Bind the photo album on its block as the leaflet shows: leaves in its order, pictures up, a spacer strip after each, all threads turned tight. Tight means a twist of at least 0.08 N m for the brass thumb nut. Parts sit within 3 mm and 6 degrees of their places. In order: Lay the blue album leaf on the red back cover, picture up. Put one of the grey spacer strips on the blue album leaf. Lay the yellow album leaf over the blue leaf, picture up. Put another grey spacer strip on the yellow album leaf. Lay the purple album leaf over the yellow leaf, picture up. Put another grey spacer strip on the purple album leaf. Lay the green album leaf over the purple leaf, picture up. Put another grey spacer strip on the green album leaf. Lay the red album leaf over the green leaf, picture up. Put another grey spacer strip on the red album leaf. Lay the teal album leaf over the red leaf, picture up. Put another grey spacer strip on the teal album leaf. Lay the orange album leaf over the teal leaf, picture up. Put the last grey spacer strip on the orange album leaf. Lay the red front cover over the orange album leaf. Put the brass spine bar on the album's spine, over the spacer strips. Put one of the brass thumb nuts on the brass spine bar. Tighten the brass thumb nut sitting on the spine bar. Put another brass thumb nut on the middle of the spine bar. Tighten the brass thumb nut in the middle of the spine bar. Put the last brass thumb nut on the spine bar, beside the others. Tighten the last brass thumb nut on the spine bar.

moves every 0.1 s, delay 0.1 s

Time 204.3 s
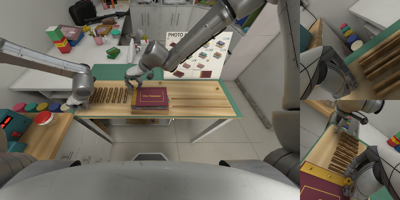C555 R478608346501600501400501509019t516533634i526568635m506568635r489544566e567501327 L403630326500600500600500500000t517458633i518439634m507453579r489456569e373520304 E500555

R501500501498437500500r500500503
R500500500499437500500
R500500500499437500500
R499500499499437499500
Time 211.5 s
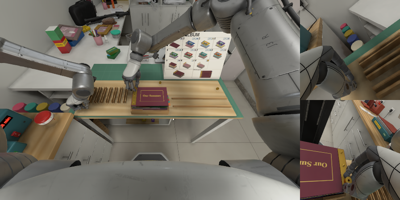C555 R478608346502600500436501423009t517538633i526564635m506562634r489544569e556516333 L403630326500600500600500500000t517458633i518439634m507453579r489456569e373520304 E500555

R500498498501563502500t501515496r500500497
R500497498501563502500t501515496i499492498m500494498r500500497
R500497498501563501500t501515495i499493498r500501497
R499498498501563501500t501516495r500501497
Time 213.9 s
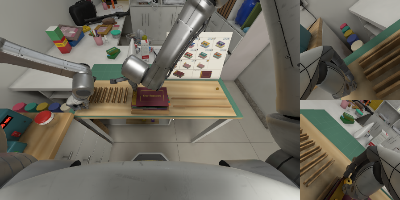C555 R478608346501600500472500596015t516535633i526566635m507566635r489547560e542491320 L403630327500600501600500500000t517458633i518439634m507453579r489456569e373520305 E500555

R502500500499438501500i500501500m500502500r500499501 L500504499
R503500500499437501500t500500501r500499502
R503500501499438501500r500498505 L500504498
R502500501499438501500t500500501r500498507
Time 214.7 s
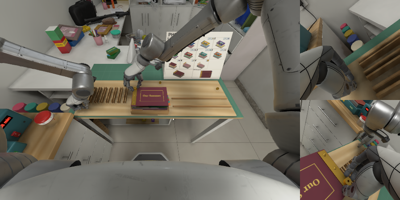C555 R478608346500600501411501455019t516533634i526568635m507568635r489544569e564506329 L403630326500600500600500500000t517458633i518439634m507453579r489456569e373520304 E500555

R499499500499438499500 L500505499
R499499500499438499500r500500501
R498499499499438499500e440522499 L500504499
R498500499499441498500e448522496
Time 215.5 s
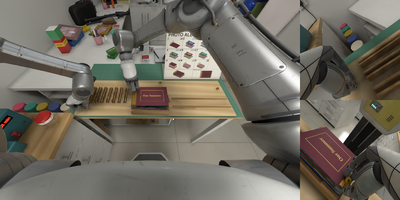C555 R478607347500600500523500403019t516533634i526568635m507568635r489543571e534521332 L403630326500600500600500500000t517458633i518439634m507453579r489456569e373520304 E500555

R500500499500501500500i499499500m500499500
R499500499500503500500t501504500i499496500m500496500
R500500499500505500500
R501499499500509500500i500496500m500496500
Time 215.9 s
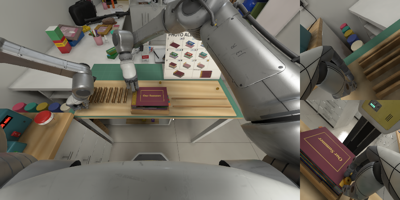C555 R477608347501600500521500402016t516534634i525566635m507566635r489543571e533522332 L403630326500600500600500500000t517458633i518439634m507453579r489456569e373520304 E500555

R501500499500522501500t500503500i500501500m500496500
R501500499500535501500t500503500i500501500m500496500
R502500499500548501500t500499500m500496500
R502499499500558500500t500503499i500497499m500499499
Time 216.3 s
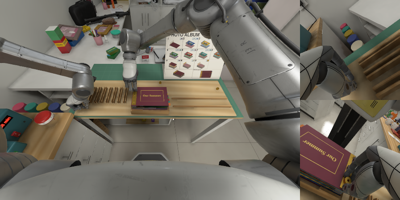C555 R478608346501600500485500401012t516536634i525566636m507563636r489543571e541521333 L403630326500600500600500500000t517458633i518439634m507453579r489456569e373520304 E500555

R502498499500562501500t501510497i499494498m500496498r500500498
R502498499500563501500t502517494i499491497m500494496r500500497e550478493
R501498498500563502500t502517495r500500497
R501498498501563501500t501516495m499493497r500500497
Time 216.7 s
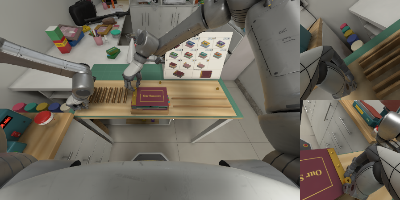C555 R478608346502600500414501448009t516537634i526564635m507562635r489543569e561513332 L403630326500600500600500500000t517458633i518439634m507453579r489456569e373520304 E500555

R501498498501563501500t501516495r500500497
R500498497501563501500t501516495i498492498r500500497
R499498497501563501500t501516495m500497499r500500497
R499498497501562500500t501516495r500501497 L500505498
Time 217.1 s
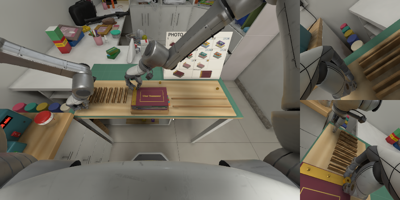C555 R478608346500600499406501534008t516537634i526564635m506559634r489543566e566501326 L402630326500600500600500500000t517458633i518439634m507453579r489456569e373520304 E500555

R498498498501562500500t501517494m500498499r500501497
R498498499502563500500t501517494r500501497e445486488
R498498499502563499500t501516494r500501498e445496491
R498499498501559498500t501517494r500501498
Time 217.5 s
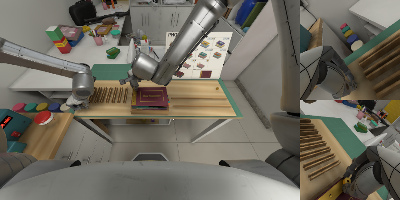C555 R478608346498600499467501595008t516537634i525563635m506559634r489545562e549491321 L402630327500600501600500500000t517458633i518439634m507453579r489456569e373520305 E500555

R498499498501538498500t501518494r500502499
Rt501517494
Rt501516494 L501505499
Rt501516495i499492497
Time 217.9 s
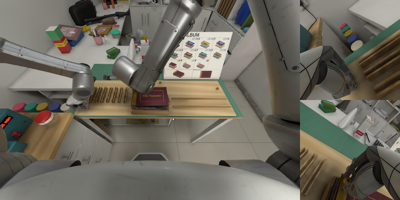C555 R478608346500600500512500599008t516537634i525564635m506560634r489547560e535491318 L403630327500600501600500500000t517458633i518439634m507453579r489456569e373520305 E500555

R500500500500500500500t501516495
Rt501516495
R500499500t501516495
Rt501516494
R500500500t501516494
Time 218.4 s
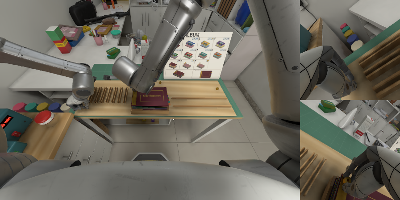C555 R478608346500600500512500599008t516538634i526564635m506560634r489547560e535491318 L403630327500600500600500500000t517458633i518439634m507453579r489456569e373521305 E500555

Rt500516494i498491497
Rt500516495m500498499
Rt500515495
Rt500515495
R499499500t500507498i499496499m500499500
R498498500500498500500t500500499i500501500m500501500
R498498500500496500500t500499500
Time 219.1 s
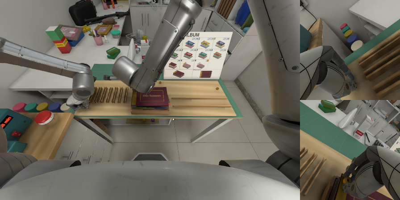C555 R478608346500600500512500599008t516537634i526564635m506560634r489547560e535491318 L403630327500600500600500500000t517458633i518439634m507453579r489456569e373521305 E500555

R498499499500493500500i500501500
R499499499500483500500t500501500i500501500m500501500 L500504499
R499499500500470500500t500499500i500502500m500502500e530505510
R500499500500456500500t500498500i500503500m500503500
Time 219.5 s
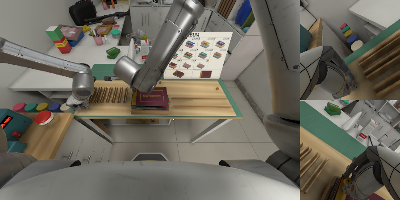C555 R478608346500600500499500600012t516535634i526565635m506562634r489547560e538491319 L403630327500600500600500500000t517458633i518439634m507453579r489456569e373520305 E500555

R500499500500446501500t500497500e559515515
R502500499499440501500t500498499m500502499 L501505499
R503500500499437501500t500500499m500500499
R502499501499437501500t500501500m500502500r500498503 L500504498
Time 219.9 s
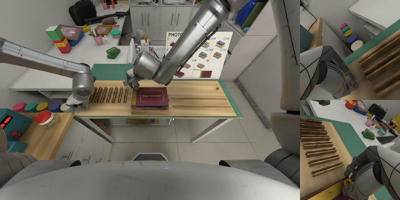C555 R477608346501600500434501575018t516533634i526568635m506565634r489547560e557495324 L403630327500600500600500500000t517458633i518439634m507453579r489456569e373520305 E500555

R502500501499438501500m501502501r500498505
R501499500499438501500t500500501m501503501r500497507e503523511 L500505498
R501499500498437501500r500499506
R502500501498437500500r500499505
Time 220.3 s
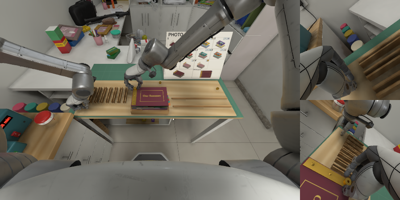C555 R477608346501600501400501496018t516533634i526568635m507567635r489544565e566503327 L403630326500600500600500500000t517458633i518439634m507453579r489456569e373520304 E500555

R500500501498437500500
R499499500499438500500r500500502e451526510
R498499500499438499500m500501501
R498499500499437499500r500500501
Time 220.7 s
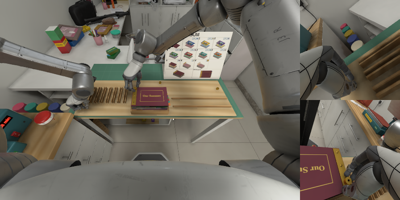C555 R478608346499600501440500420019t516533634i526568635m507568635r489543570e554513332 L403630326500600500600500500000t517458633i518439634m507453579r489456569e373520304 E500555

R498500499499438499500
R498499499500453499500e460519497
R499499498500477498500
L501504499
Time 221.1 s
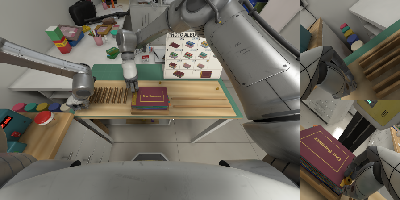C555 R478608347499600500518500402020t516533634i526568635m507569636r489543571e535521332 L403630326500600501600500500000t517458633i518439634m507453579r489456569e373520304 E500555

hold
Rt500501500m500499500
Rt501504500i500496500m500495500
R500499499500502500500t501505500i500495500m500494500e503506502
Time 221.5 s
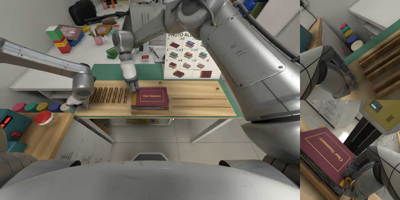C555 R478608346500600500523500403020t516533634i526568635m507569636r489543571e533521331 L403630326500600500600500500000t517458633i518439634m507453579r489456569e373520304 E500555

R500499499500504500500t501505500i500495500m500494500e507510504 L500505498
R501500500500507500500t501505500i500494500m500494499e509509504
R501500500500516500500t500504498i499497499m500497498
R500500499501530500500t501511496i499495498m500494497r500500498
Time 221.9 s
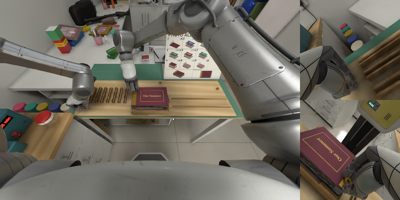C555 R478608346500600500518500402011t516537635i526564636m507564636r489543571e536523333 L403630326500600501600500500000t517458633i518439634m507453579r489456569e373520304 E500555

R501500500501544501500t502517494i498493497m499492496r500500497
R502499500500555501500t501517495i498492497r500500497 L501505499
R502499499500561501500t501516495r500500497
R501499498500563501500t501515495i498491497r500500497
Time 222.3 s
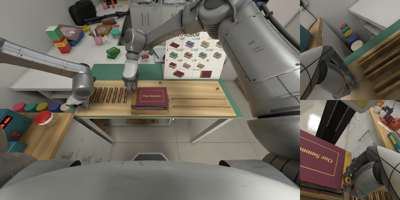C555 R478608346501600501462501407008t517539634i526563635m506562635r489543568e550521334 L403630326500600500600500500000t517458633i518439634m507453579r489456569e373520304 E500555

R500499498500563502500t501516494r500500497
R500499498500563502500t501516494r500500497
R500499498500563501500t501517494i498493497r500501497
R499498498501563501500t501517494r500501497
